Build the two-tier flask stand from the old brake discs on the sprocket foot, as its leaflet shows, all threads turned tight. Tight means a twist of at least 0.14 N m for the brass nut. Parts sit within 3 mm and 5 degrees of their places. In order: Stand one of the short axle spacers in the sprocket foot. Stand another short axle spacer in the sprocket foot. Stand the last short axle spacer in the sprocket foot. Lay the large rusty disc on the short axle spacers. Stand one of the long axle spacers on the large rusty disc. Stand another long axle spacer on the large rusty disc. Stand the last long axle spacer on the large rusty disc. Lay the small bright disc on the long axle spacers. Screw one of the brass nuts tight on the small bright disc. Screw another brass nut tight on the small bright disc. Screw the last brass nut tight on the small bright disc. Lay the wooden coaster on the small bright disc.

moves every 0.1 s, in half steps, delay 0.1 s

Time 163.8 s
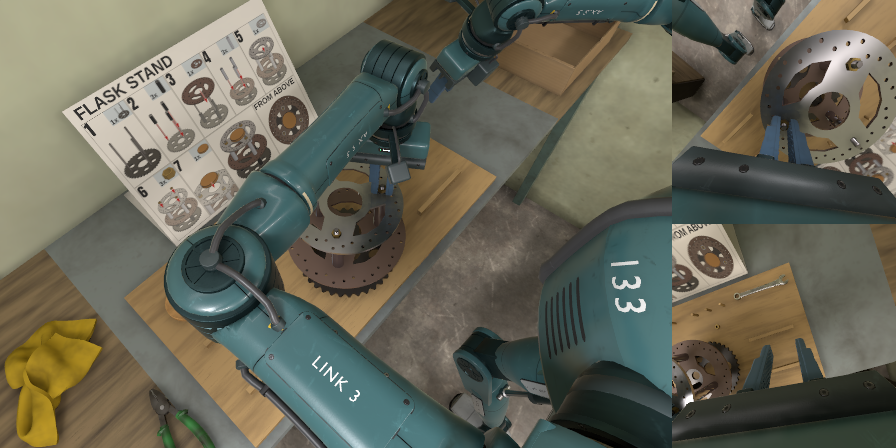C559 R542631395475593527574501567033e629590393 L514634346499600500401499515012e475583283

L500496500500408500509
L500498500500386500500
L500500500500386500500
L500500500500384500500
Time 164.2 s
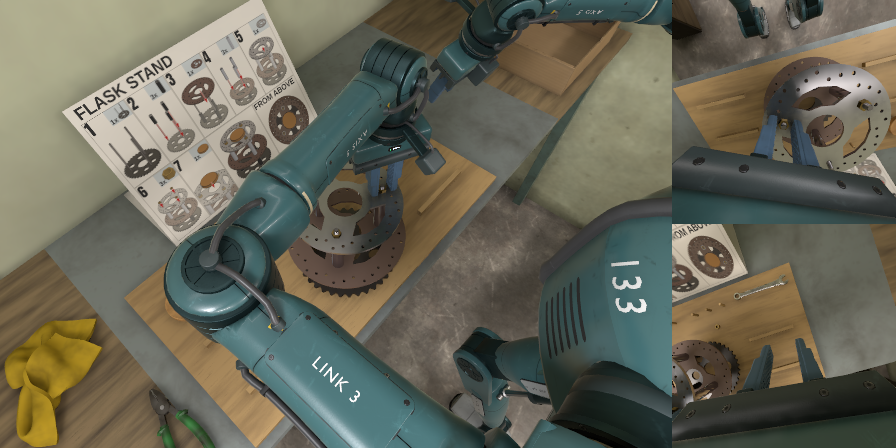C559 R542631395475593527574501567033e629590393 L514634346500600500416500445021e475582283

L500500500500384500500
L500502500500384500500
L500500500500386500500
L500500500499386501500
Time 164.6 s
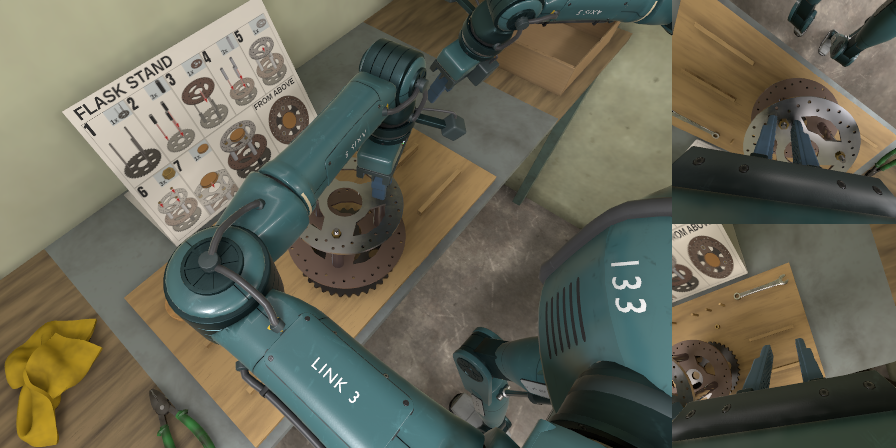C559 R542631395475593527574501567033e629590393 L514634346500600500484500401021e475583283

L500500500499384501500
L500500500500384503500e501506501
L500500500501384501500
L500500500500386500500
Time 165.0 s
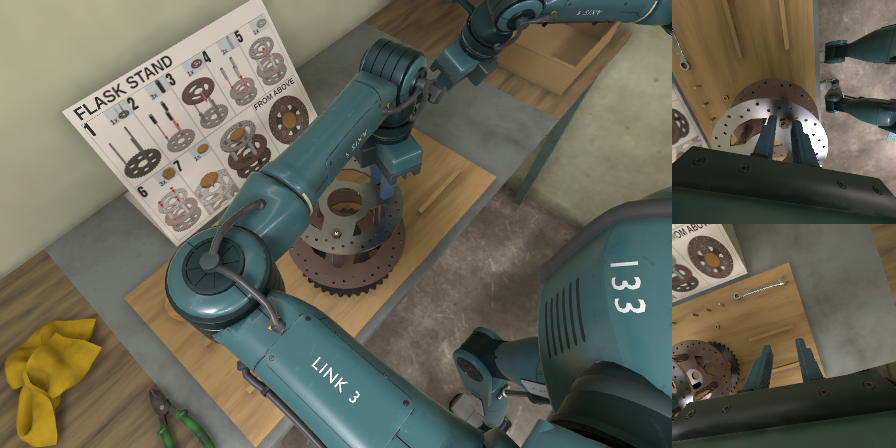C559 R542631395475593527574501567033e629591393 L514634346500600500562500422021e475584283

L500500500500384500500
L500500500500384500500
L501500499500386500500
L500500500499386501500
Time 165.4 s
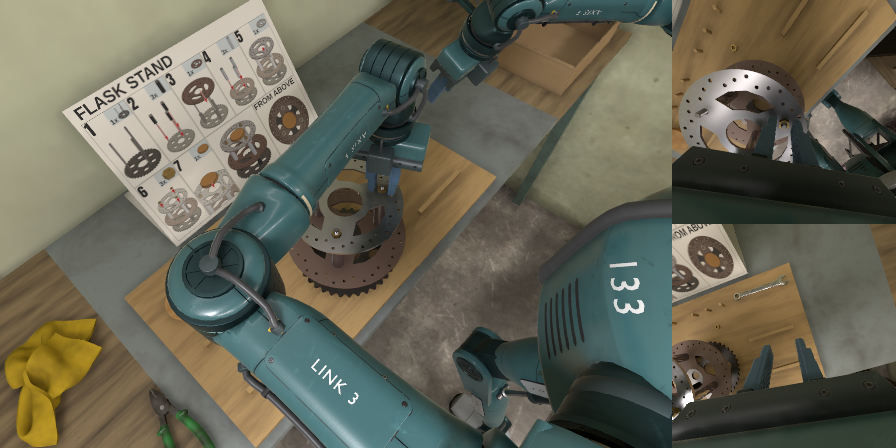C559 R542631395475593527574501567033e629591393 L514634346500600500600500493021e475584283

L500500500499384501500
L500500500499384501500
L500500500500384500500
L500500500500384500500
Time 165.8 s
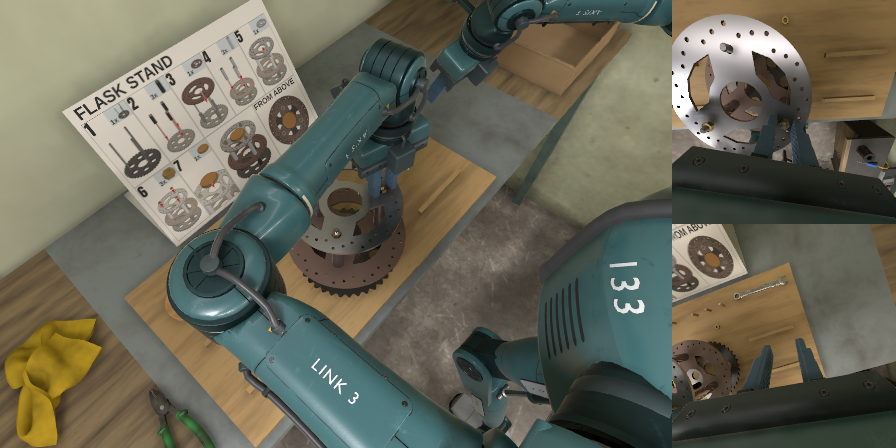C559 R542631395475593527574501567033e629591393 L514634346500600500572500569021e475584283

L500500500499384501500
L500500500499386501500e503508503
L500500500499386501500
L500500500501384501500
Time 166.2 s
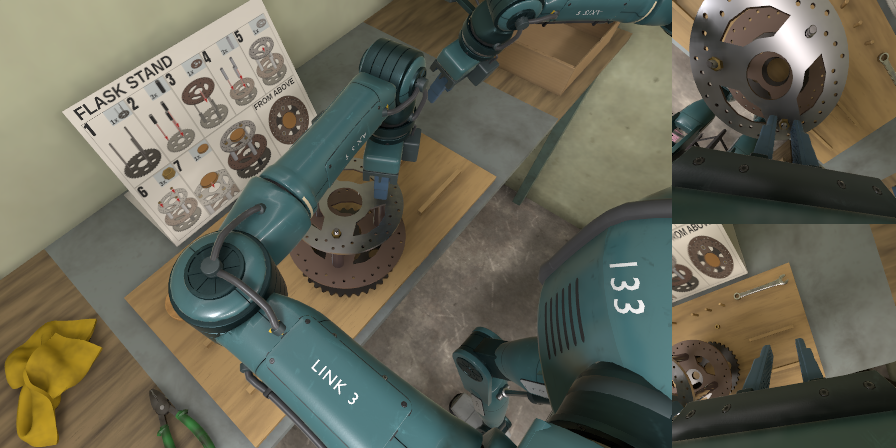C559 R542631395475593527574501567033e629591393 L514634346500600500498500600021e475586283

L500500500501392501500
L500500500500430500500
hold
hold
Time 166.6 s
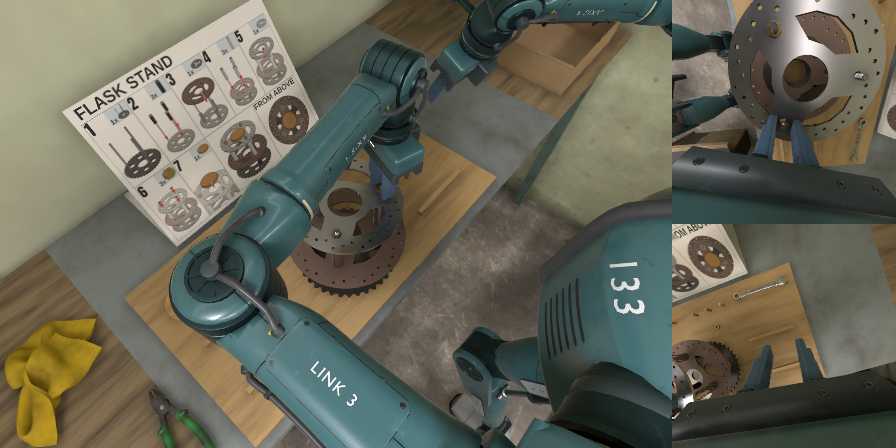C559 R542631395475593527574501567033e629591393 L514634346500600500448500585021e475586283

hold
hold
hold
L500502500
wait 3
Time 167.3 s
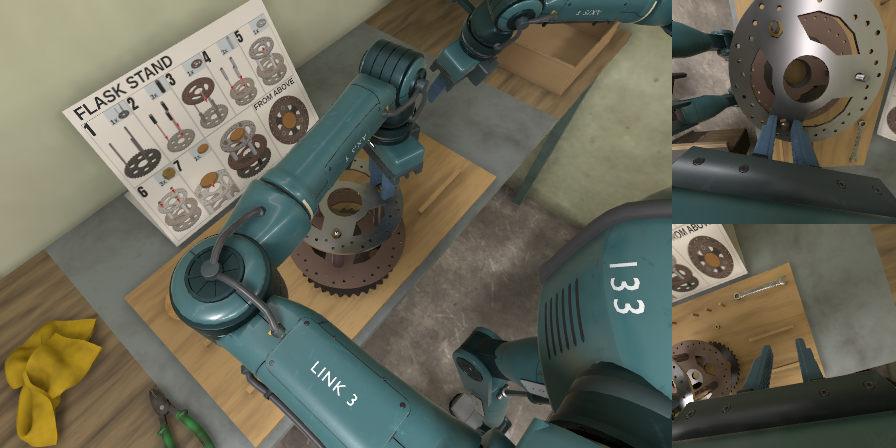C559 R542631395475593527574501567033e629591393 L514634346500600500449500586021e475586283

L500500500500546500479
L500502500500592500500
L500502500500612500500
L501500499500614500500
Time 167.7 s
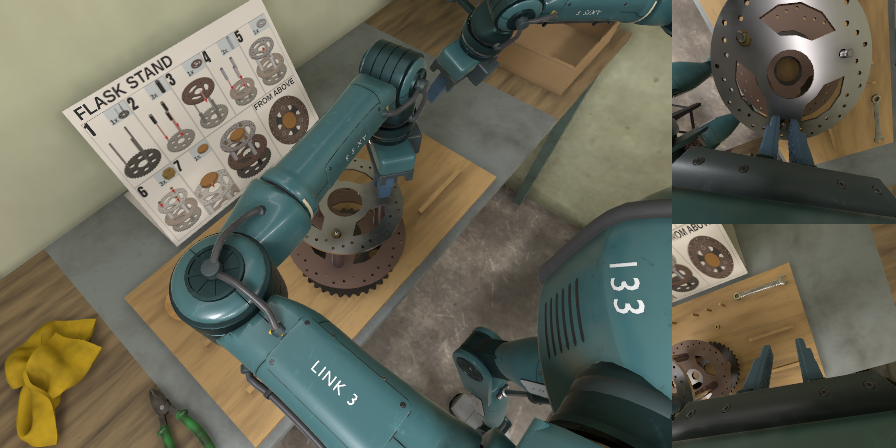C559 R542631395475593527574501567033e629591393 L514634346500600500498500600012e475586283

L501500499500616500500
L501500499499616499500
L501500499499616499500
L501500499500616497500
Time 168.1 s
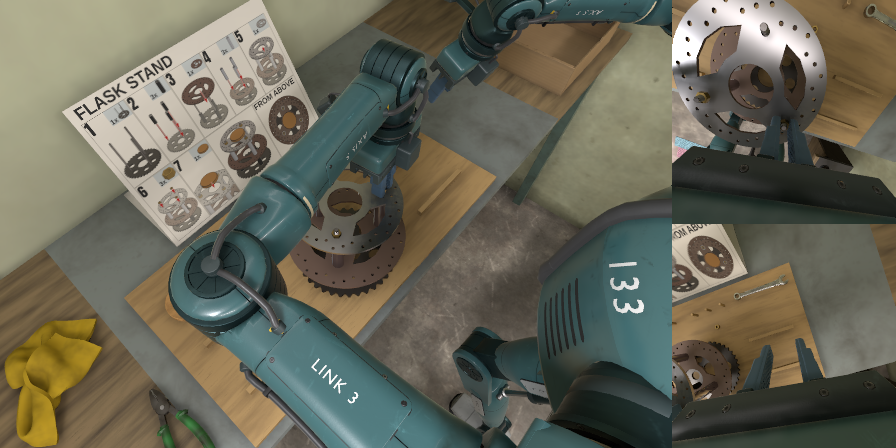C559 R542631395475593527574501567033e629591393 L514634346500600500572500569012e475585283

L501500499501616499500
L501500499500616500500
L501500499500614500500
L501500499499614499500
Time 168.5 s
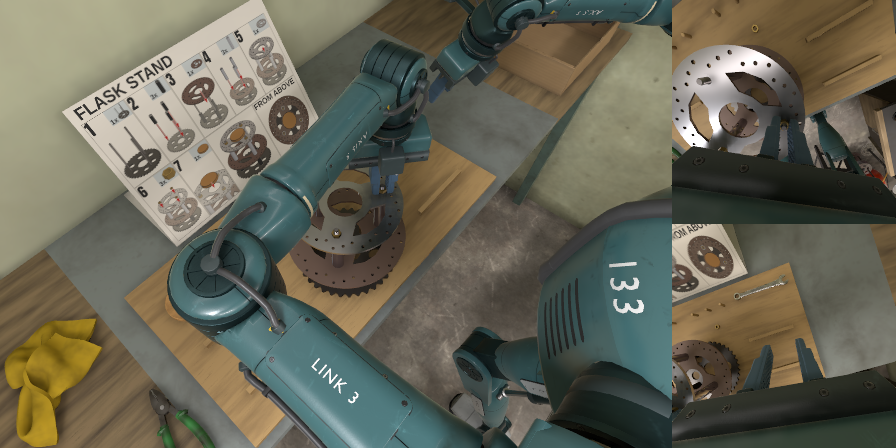C559 R542631395475593527574501567033e629591393 L514634346500600500600500493012e475584283

L500500497499616499500
L499500499499616499500
L499500499499616499500
L499500499500614497500
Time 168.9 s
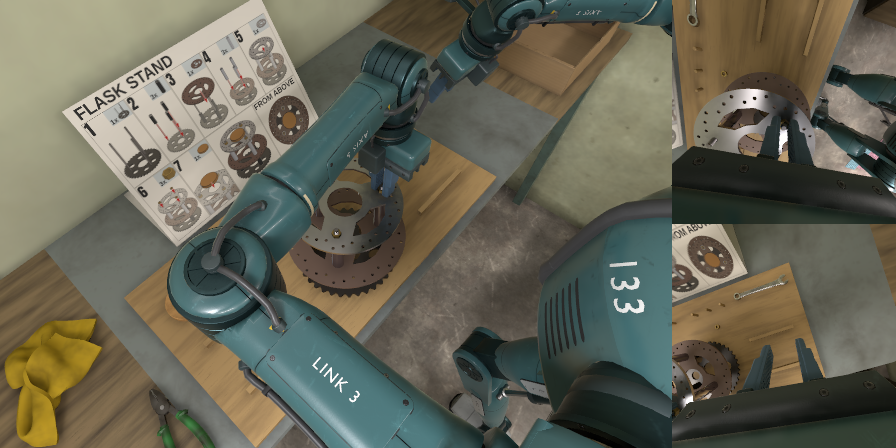C559 R542631395475593527574501567033e629591393 L514634346499600500562500421012e475584283

L499500499500614497500
L499500499499616499500
L499500499500616500500
L500500500500614500500
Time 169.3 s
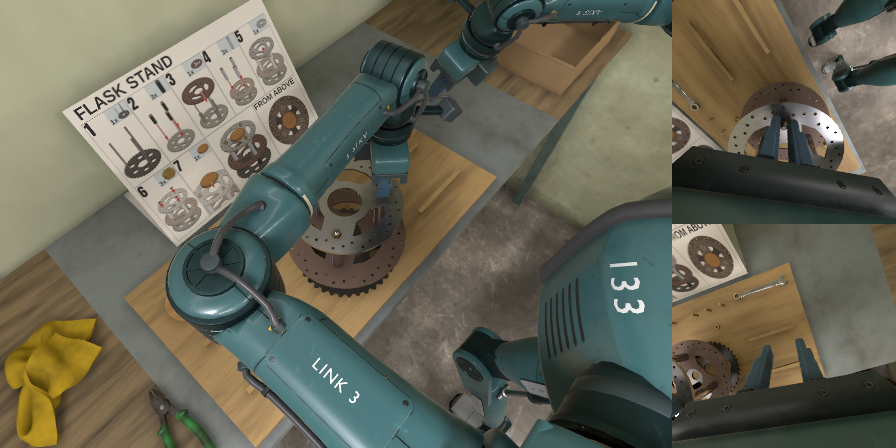C559 R542631395475593527574501567033e629591393 L514634346500600500484500401012e475584283

L500500500500614500500
L500500500499616499500
L500500500499616499500
L500500500500616500500
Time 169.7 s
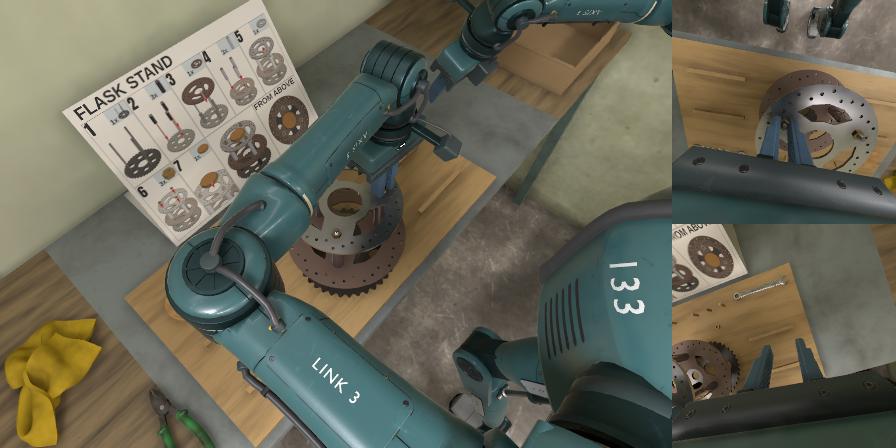C559 R542631395475593527574501567033e629591393 L514634346500600500416500445012e475583283

L500500500500616500500
L500500500500608500500
L500500500500568500500
L500500500499526499500
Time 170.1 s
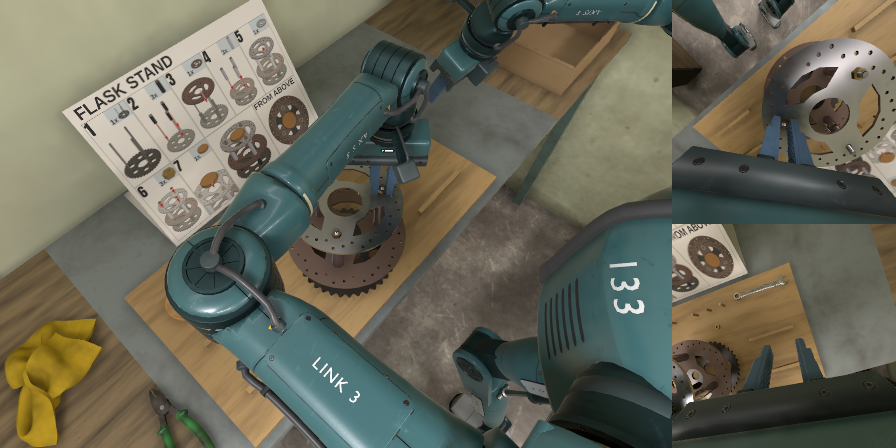C559 R542631395475593527574501567033e629591393 L514634346499600500401499513012e475583283

hold
hold
L500500500500454500510
L500500500500408500509
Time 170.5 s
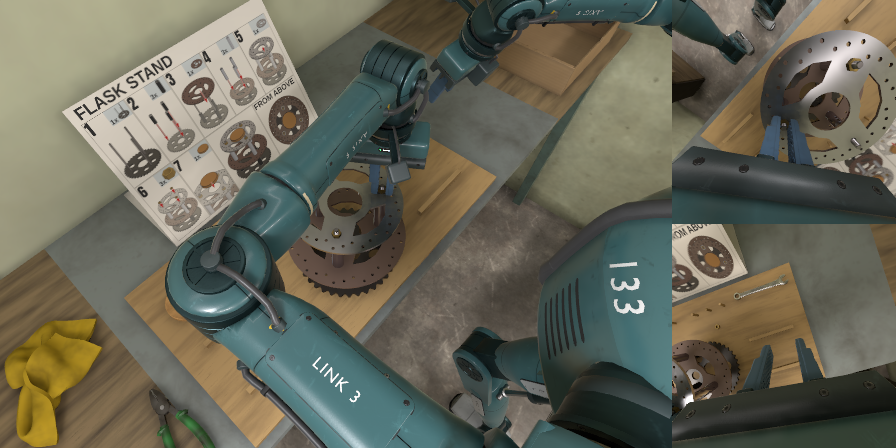C559 R542631395475593527574501567033e629591393 L514634346500600500400500503018e475583283

L500500500500386500500
L500500500500384500500
L500500500500384500500
L500500500500386500500
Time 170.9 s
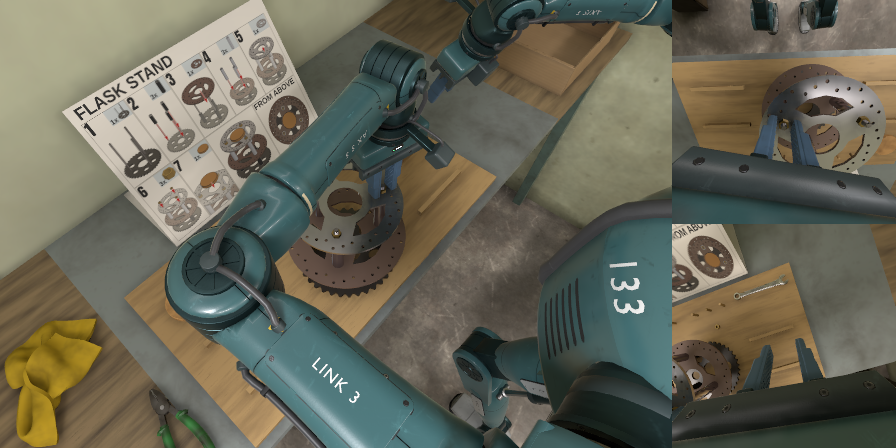C559 R542631395475593527574501567033e629591393 L514634346500600500430500429021e475583283

L500500500499386501500
L500500500499384501500
L500500500501384501500
L500500500501384501500
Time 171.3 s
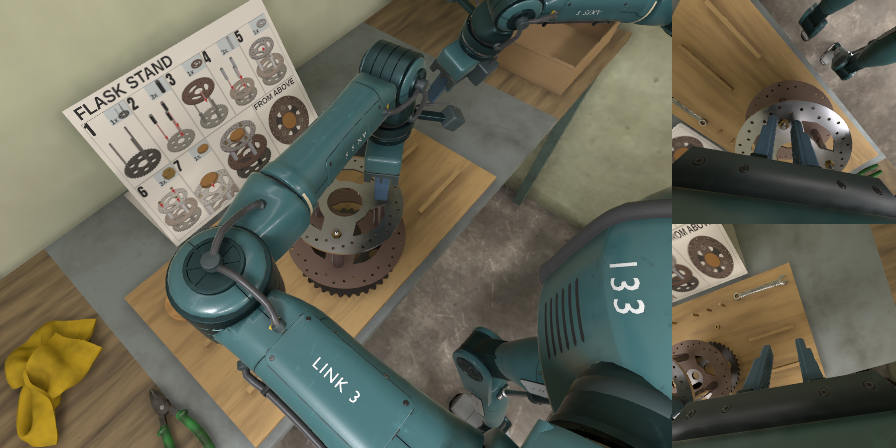C559 R542631395475593527574501567033e629591393 L514634346500600500505500400021e475583283

L500500500500384500500
L500500500500384500500
L500500500499386501500
L500500500499386501500
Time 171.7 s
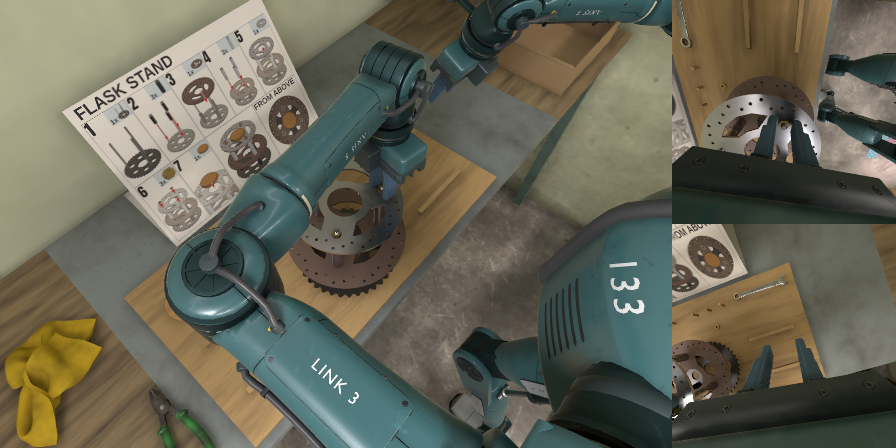C559 R542631395475593527574501567033e629591393 L514634346500600500577500437021e475583283

L500500500500384500500
L500500500501384501500e501508501
L500500500500384500500
L501502501500384500500
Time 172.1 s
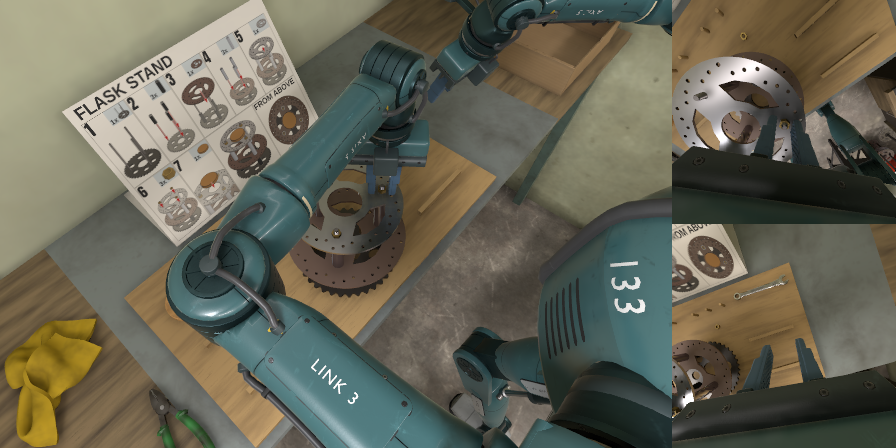C559 R542631395475593527574501567033e629590393 L514634346500600500599500515021e475585283

L500502500499384501500
L500500500499386501500
L500500500499386501500
L500500500500384500500
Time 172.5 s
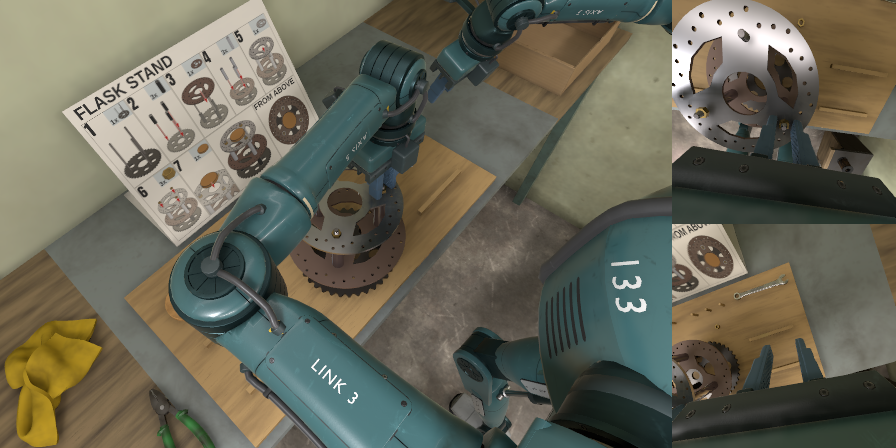C559 R542631395475593527574501567033e629590393 L514635346500600500556500583021e475585283

L500500500500384500500
L500500500499384501500
L500500500499384501500
L500500500500392500500
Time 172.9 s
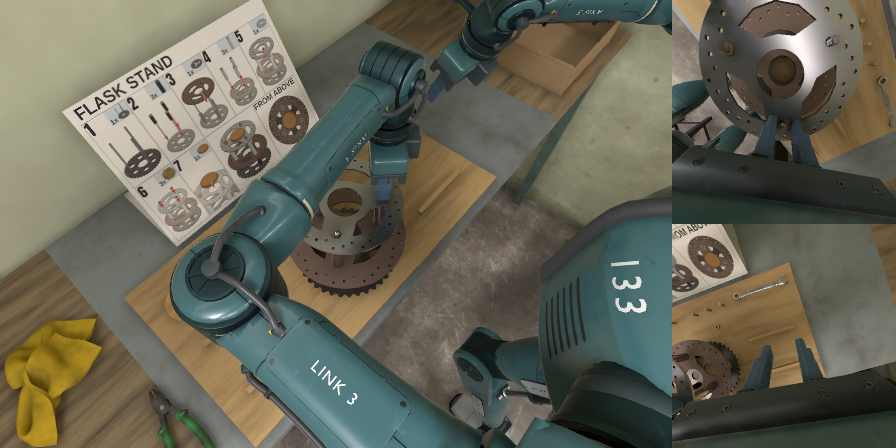C559 R542631395475593527574501567033e629590393 L514635346500600500476500597021e475586283

L500500500500432500500
L500500500500474500500
hold
hold
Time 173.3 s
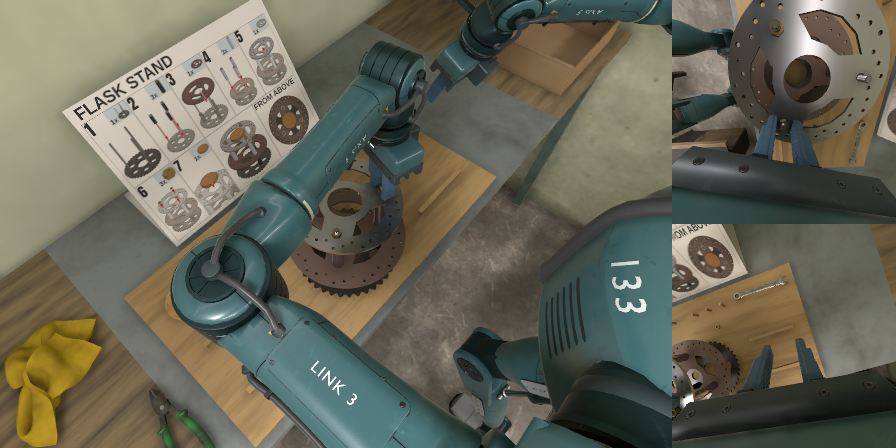C559 R542631395475593527574501567033e629590393 L514635346500600500448500585021e475586283

L500500500500546500479
L500498500500592500500
L500498500500614500500
L500500500500616500500
